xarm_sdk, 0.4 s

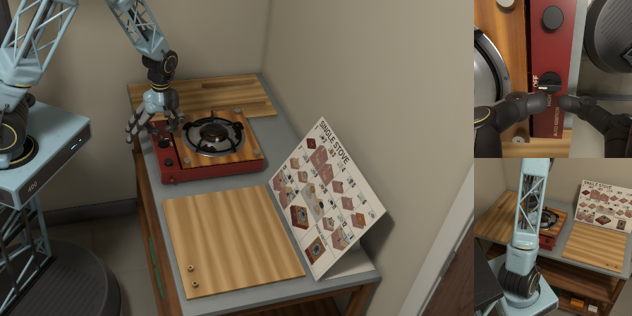R 328 402 123, 0 1 -100, -80 -60 -1, 12, tips 0 -19 162, 30 112 168, 0 16 164, -30 107 170. Base. Camera 999 -851 1247, -23 72 -65, 93 37 8
arm.set_servo_cartesian([328.1, 401.8, 122.6, -179.6, 0.1, -52.9])
arm.set_gripper_position(65)
arm.move_thumb(0.0, -19.2, 162.2)
arm.move_index(30.3, 111.7, 167.5)
arm.move_middle(0.0, 15.7, 164.1)
arm.move_ring(-30.3, 106.6, 170.2)
base.move(0.0, 0.0, 0.0)

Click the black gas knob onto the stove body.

arm.set_servo_cartesian([322.8, 398.1, 142.8, -179.8, 0.1, -53.1])
arm.set_gripper_position(376)
arm.move_thumb(0.0, -45.9, 174.2)
arm.move_index(30.3, 125.1, 156.6)
arm.move_middle(0.0, 44.9, 176.7)
arm.move_ring(-30.3, 124.4, 156.8)
base.move(0.1, 0.1, 0.0)
